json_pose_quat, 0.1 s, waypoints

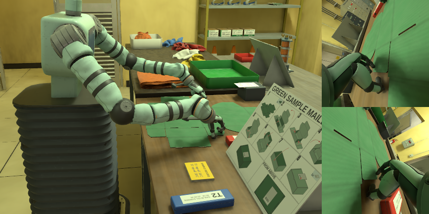R 617 -200 0, 28 -7 -96, 69 70 15, 18, tips 12 19 89, 14 61 91, 5 37 62. L 617 213 0, 27 7 -96, -69 71 -14, 18, tips 12 -18 90, 14 -61 91, 5 -37 63. Base. Camera 298 -1348 564, 6 93 -35, 100 -7 0
{"right": {"position": [0.617, -0.200, 0.000], "rotation": [0.145, 0.384, 0.912, 0.022], "gripper": 0.018, "thumb": [0.012, 0.019, 0.089], "index": [0.014, 0.061, 0.091], "middle": [0.005, 0.037, 0.062]}, "left": {"position": [0.617, 0.213, 0.000], "rotation": [0.142, -0.382, 0.913, -0.020], "gripper": 0.018, "thumb": [0.012, -0.018, 0.090], "index": [0.014, -0.061, 0.091], "middle": [0.005, -0.037, 0.063]}, "base": [0.000, 0.000, 0.000]}

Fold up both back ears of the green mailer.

{"right": {"position": [0.617, -0.190, -0.004], "rotation": [0.140, 0.387, 0.911, 0.018], "gripper": 0.019, "thumb": [0.015, 0.017, 0.091], "index": [0.013, 0.061, 0.091], "middle": [0.005, 0.037, 0.063]}, "left": {"position": [0.618, 0.203, -0.004], "rotation": [0.141, -0.382, 0.913, -0.020], "gripper": 0.019, "thumb": [0.014, -0.017, 0.090], "index": [0.013, -0.061, 0.091], "middle": [0.006, -0.037, 0.062]}}
